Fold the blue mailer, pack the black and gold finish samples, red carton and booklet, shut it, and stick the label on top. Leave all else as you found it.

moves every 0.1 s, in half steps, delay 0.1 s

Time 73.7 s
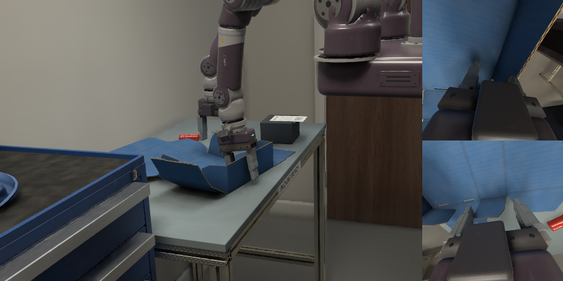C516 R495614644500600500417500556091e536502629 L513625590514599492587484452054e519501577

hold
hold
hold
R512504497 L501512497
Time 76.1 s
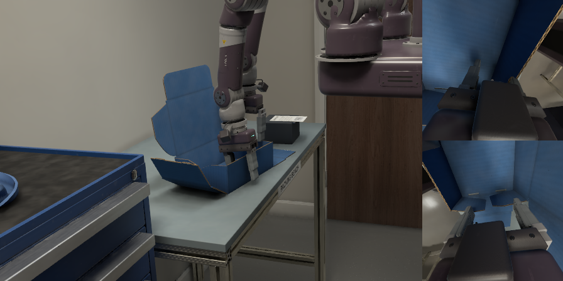C516 R517607631498600502413497550090e541485624 L513625590513599493587486452053e519501577

L501488497497500495517
L501454497
L497412499
L496390495499496498500
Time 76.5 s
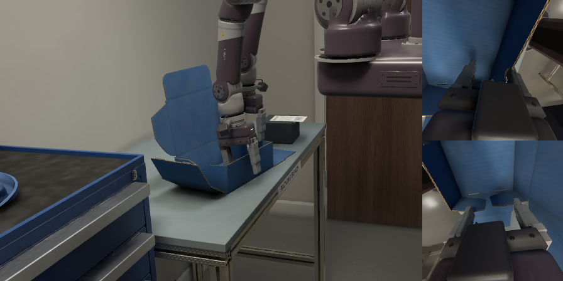C516 R517607632498600502414497550090e541484624 L513615590514599493587484452070e519492576

L479396479499480503500
L456412464498464505460
L431434445498444510460
L413452431500430513460
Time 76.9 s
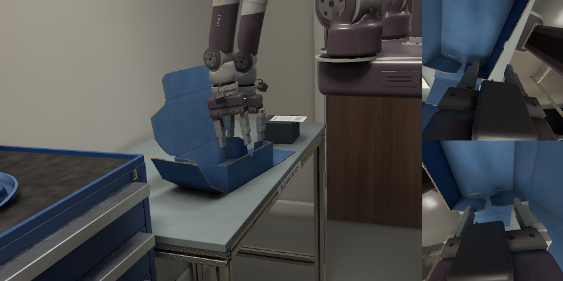C516 R517607632498600502413497550090e541484624 L504596582511599496597488477030e518474565

L407462425500424513470
L408466422499424512500
L413480423503424501500
L419496422506424490500
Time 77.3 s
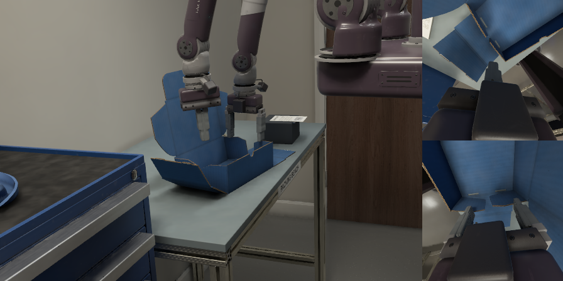C516 R517607631498600502413497550090e541484624 L484589566506600503594493532000e509470549

L424506422510424484500
L427514424513428480500
L442528441514438480500
L459542462515452481500
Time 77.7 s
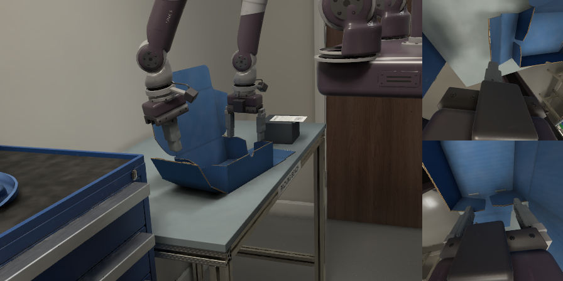C516 R517607631498600502413497550090e541484624 L469593550516597518563476574000e498478532

L484562490517472485500
L507578514519490488500
L516576523517498489500
L515562522514500493500
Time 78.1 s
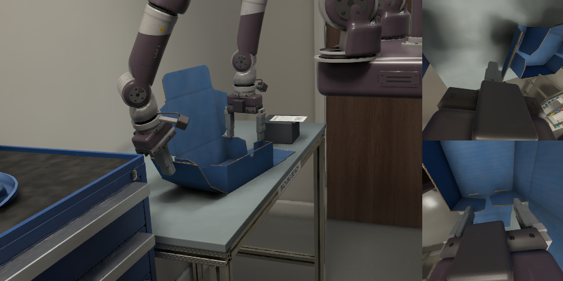C516 R517607631498600502413497550090e541484624 L468608550524591533549459577000e491496527

L509536513509500496500
L505510506
hold
L502498504499500503500
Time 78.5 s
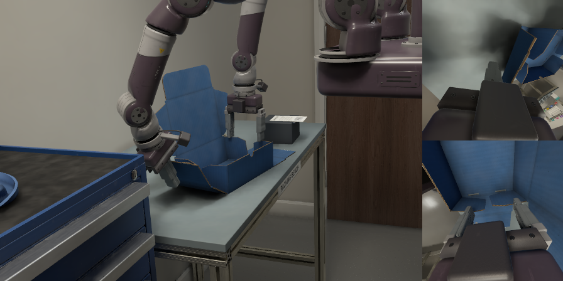C516 R517607631498600502413497550090e541484624 L469613552526589537548455575000e490501527

L501500502
hold
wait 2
L500498504
L498500505
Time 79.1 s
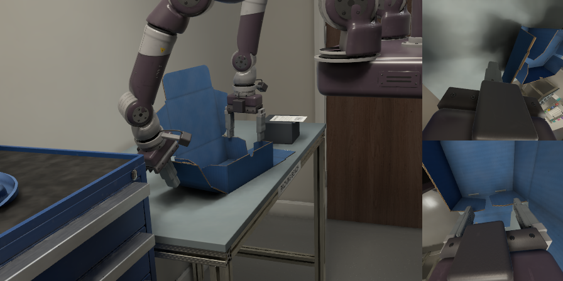C516 R517607631498600502413497550090e541484624 L469613552525590536549456575000e490501527

hold
hold
hold
L519518533
L534530564500502500500
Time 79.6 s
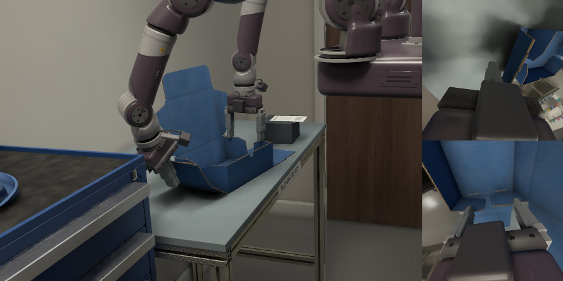C516 R517607631498600502413497550090e541484624 L469613553525590536549456575000e491502529

L534500561498502501500
L529462546496500502500
R505518497498506496500 L528454540496500502500
R505520496498510496492 L527464540496500502518
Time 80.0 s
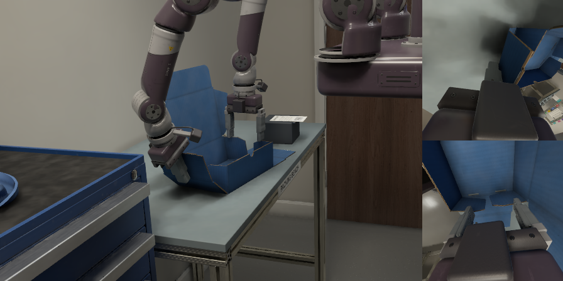C516 R517607631498600502414497550090e541484623 L476611565524591535550458576000e494496538

R505522496497512495500 L526476539495500503500
R505522496497510495494 L524484535494500505540
R505524497496506495500 L521490530494500505534
L516492523493500504500
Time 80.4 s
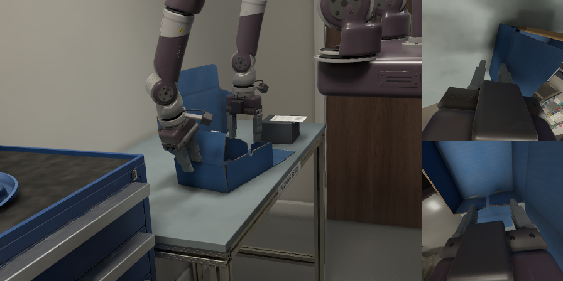C516 R516607630498600502418497557074e541485623 L481607573521593531551463578051e498490545

L510496515
R506522499497500495500
L503500505500502500500
hold
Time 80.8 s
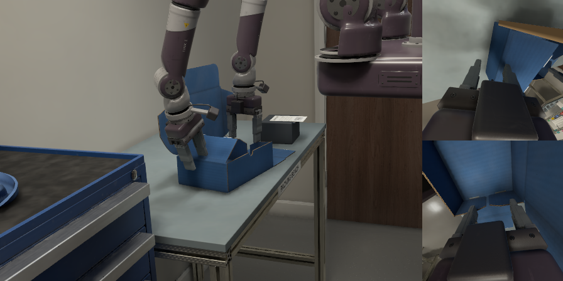C516 R516607630498600502418497557074e541485623 L483606574520594528551465579051e499488547

L504502507500500500503
L511504517498500501500
L520504528493500504500
R507522501 L520512528484500508500
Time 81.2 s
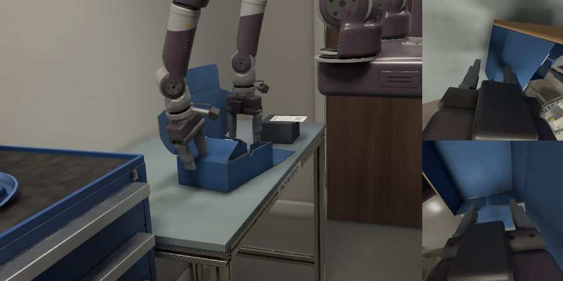C516 R516607630498600502418497557074e541485623 L484606576519594527552467579053e501488550

L515518522476500514500
L509518513476500514500
L505516506479500512500
L502514504481500512500
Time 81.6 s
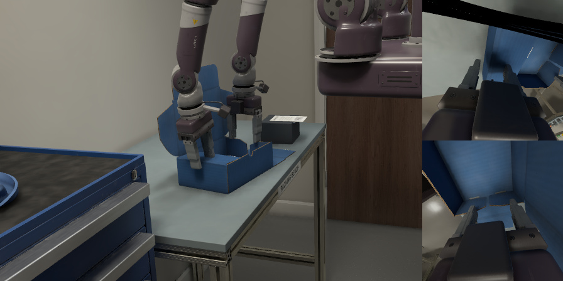C516 R516607630498600502418497557074e541485623 L487609580510599512554484583054e505488559

L500514504484502512500
L497520508493500521500
L492528511504500527490
L491532513514500529500
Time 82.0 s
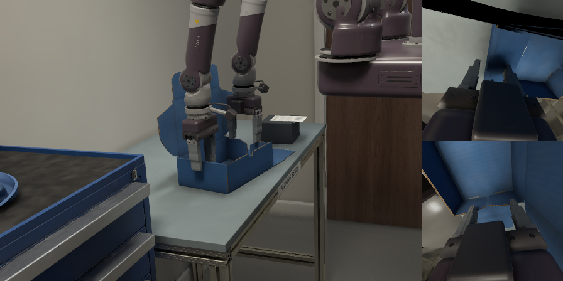C516 R516607630498600502418497557074e541485623 L487612581496600505555498584052e507489564

L489532514519500529492
L488532512519500529500
L486532512516500528494
L485532510514500529500
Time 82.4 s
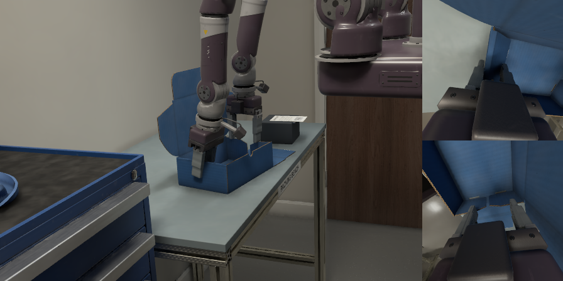C516 R516607630498600502418497557075e541485623 L484618583475595518555498584034e509495565

L487528509513498527500
Re491520504 L487516502504496518500e517530498
L488504495495494512490
L488500488489492510490
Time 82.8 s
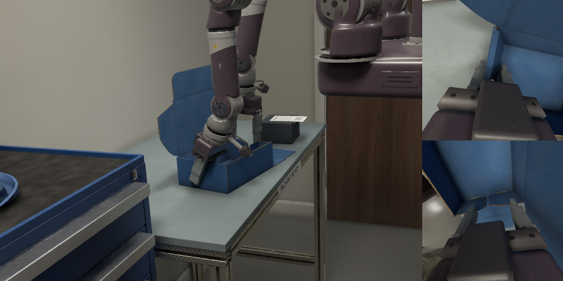C516 R516607630498600502418497557075e541485623 L482621584461589524554502584032e511500565

L486502485487490509490
L487502487488492508490
L491502491491496504490
L494508496493496504493
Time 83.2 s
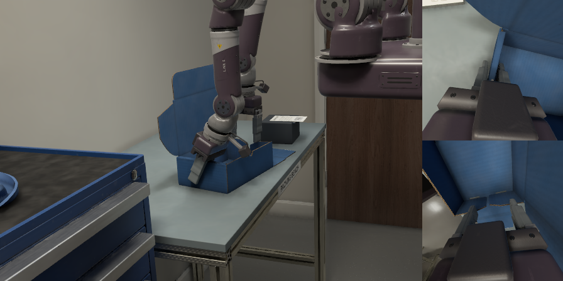C516 R517607630498600502418497557074e541485623 L481621582457588519552507585020e512500566

L496514497
L497522499
L497528499
L497528499
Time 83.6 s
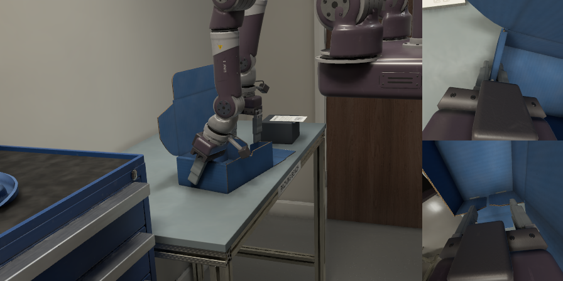C516 R517607630498600502418497557074e541485623 L480622582457588519552507585018e511502566

L499526498
L497528499
L497530499
hold
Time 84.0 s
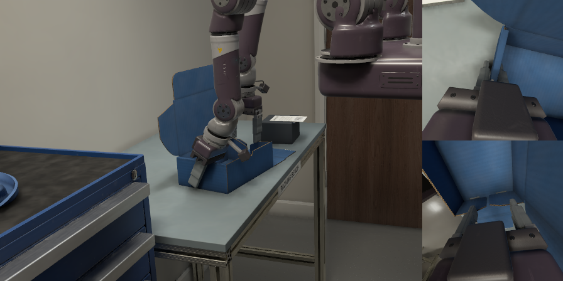C516 R517607630498600502418497557074e540485623 L480623582458589518552508585017e511503566

hold
R504490500 L497512504506502499490
R506462504497506495500 L498500505515508495500
R504460522497526499500 L489498487514504497500
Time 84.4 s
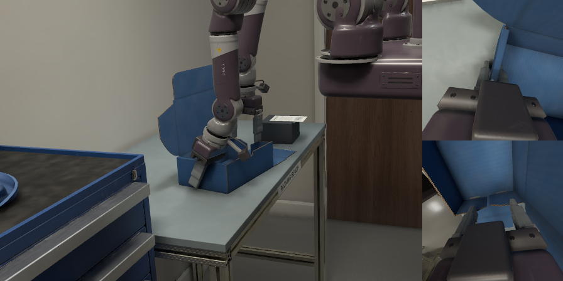C516 R517605631499600501418499558075e542482623 L481623582461590520553504585015e510502563

R517480539500548500460 L481498462506494504493
R524504553500564500460 L479500444502490504493
R525520559500572500460 L475500436500488504493
R524528562500574500461 L475502441499488503500
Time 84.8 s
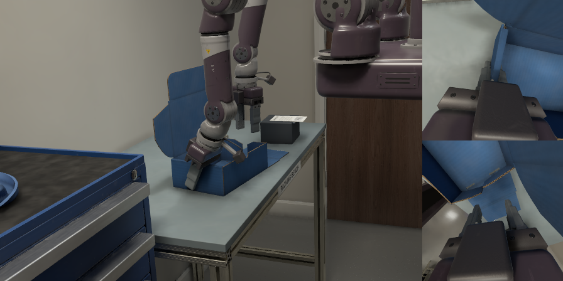C516 R521603640500600500446500584035e545482631 L477623574462589523550499586013e505502555

R524530562500574500500 L481504452501490502500
R522530558500574500500 L489508472
R521534552501574502500 L497514488
R517544539501574502500
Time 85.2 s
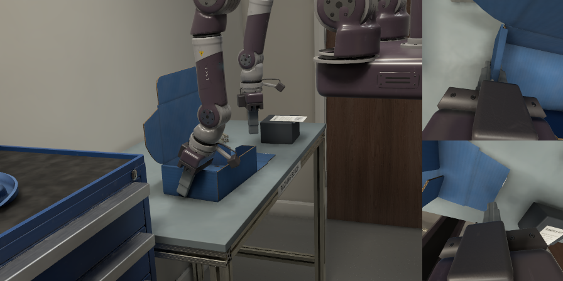C516 R525610653500600500500500600000e547488641 L473623566461590520545499589013e503502551

R508556521500570500500 L501512497
R504558507502550499500
R503552501503528501500
R500538500501512502500
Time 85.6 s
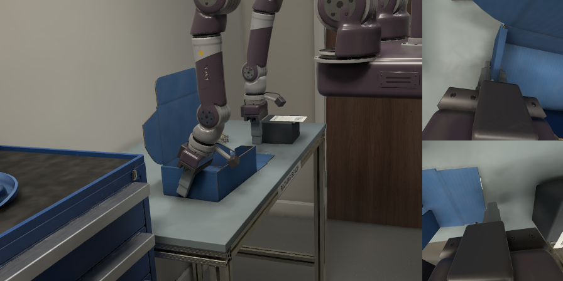C516 R527622658500600500543500590000e546500645 L473623566461590520545500589013e503502551

R499522498
R499508498
hold
R501504497
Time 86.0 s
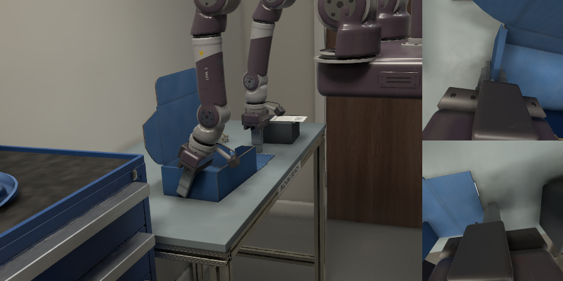C516 R527626658500600500546500589000e546503645 L473623566461590520545500589013e503502551

hold
hold
R495502494500498500500
R490502489500496500500
R485500487
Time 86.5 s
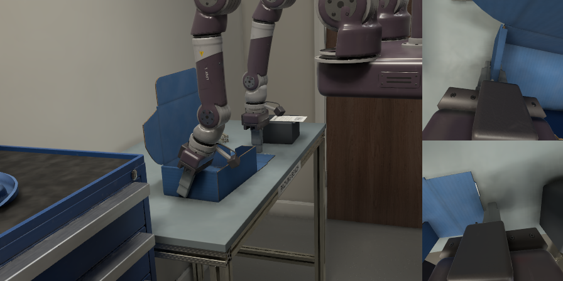C516 R527626657500600500545500589000e546503644 L474623566461590520545500589013e503502551

R484500486
R488500486
R493500486
R496496488496500502500
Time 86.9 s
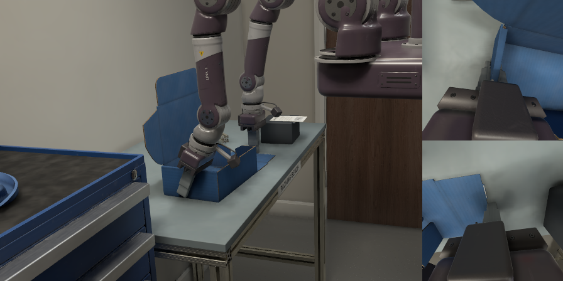C516 R524626655500600501544500590000e544503642 L474623566461590520545500589013e503502551

R497490490493498504500
R497488490487498506500
R498490492484500508500
R498490492482500509500
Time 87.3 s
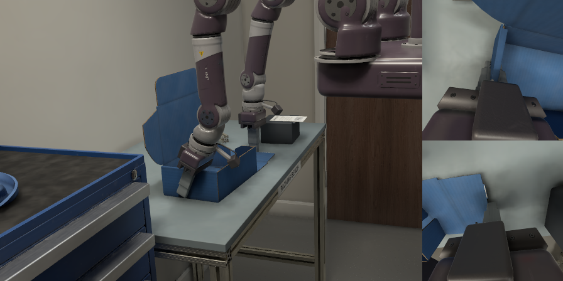C516 R524624655496600493544508589000e547502645 L473623566461590520545500589013e503502551

R498490492480500510500
R497490490480500510500
R497488490482498509500
R497486490482498509500
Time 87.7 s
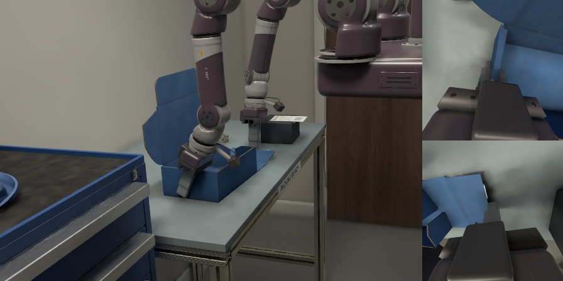C516 R523622654489597480543523587000e551502649 L473623566461590520545500589013e503502551

R498486487479500508500
R497482484476500510500
R494478478473498513500
R488474466473498513500
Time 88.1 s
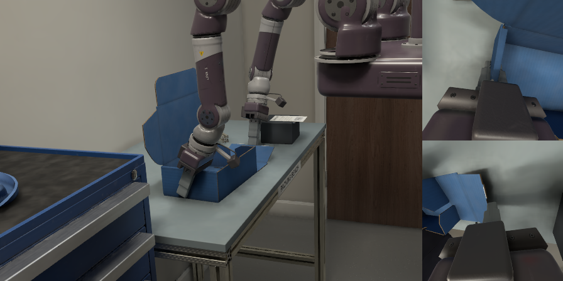C516 R523618653482592464540540582000e555503653 L473623566461590519545500589013e503502551

R482472453477500511500
R476478447484500508500
R477486449491498504500
R484510463
